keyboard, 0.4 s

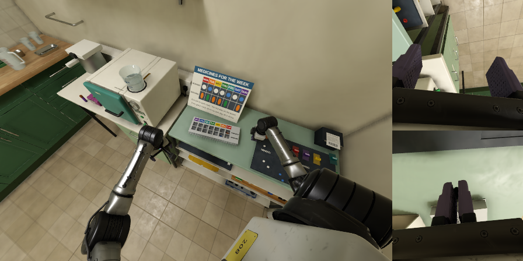R 379 758 380, 0 100 0, -31 0 -95, 7. L -180 638 245, 0 100 0, -74 0 -67, 94. Base. Camera 1715, 0 87 50, 100 0 0

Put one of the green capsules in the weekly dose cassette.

R> a90 f1 w63 q1 x7
